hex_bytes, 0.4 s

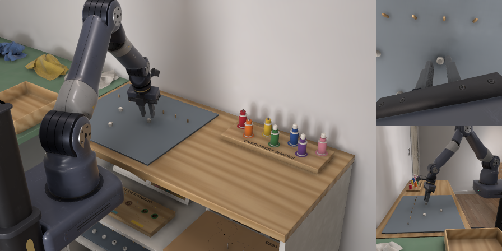R -177 962 1732, 8 97 23, 95 -1 -30, 26. Base. Camera 1009, -1 51 86, 100 3 0

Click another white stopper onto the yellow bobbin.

7FE7F781F800800800C3B800800800
